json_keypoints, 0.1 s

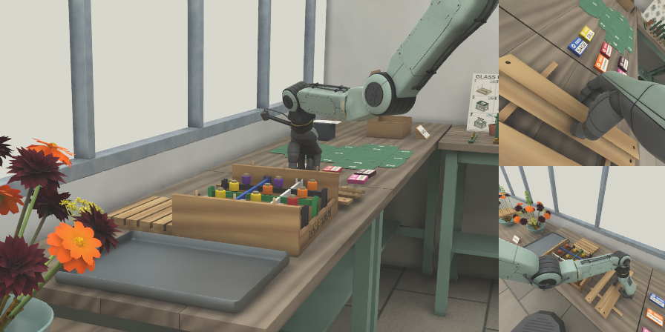R 316 -614 31, 15 19 -97, -57 -79 -24, 54, tips 19 20 149, 31 93 150, 8 93 150, -13 48 80. Base. Camera 776 1284 467, -16 -97 -20, -99 16 1
{"arm": {"points": [298.5, -637.8, 147.5, 336.9, -585.4, 40.1, 294.8, -643.5, 22.1], "thumb": [19.2, 19.7, 148.9], "index": [30.9, 92.6, 149.7], "middle": [7.9, 93.0, 149.8], "ring": [-13.4, 48.2, 80.0]}, "base": [0.0, 0.0, 0.000]}

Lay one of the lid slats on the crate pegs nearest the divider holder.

{"arm": {"points": [298.4, -637.8, 147.5, 336.6, -585.7, 40.0, 294.9, -643.3, 22.2], "thumb": [19.3, 20.4, 148.9], "index": [30.8, 92.0, 150.0], "middle": [7.9, 93.1, 149.7], "ring": [-13.4, 48.2, 80.1]}, "base": [-0.1, 0.0, 0.000]}
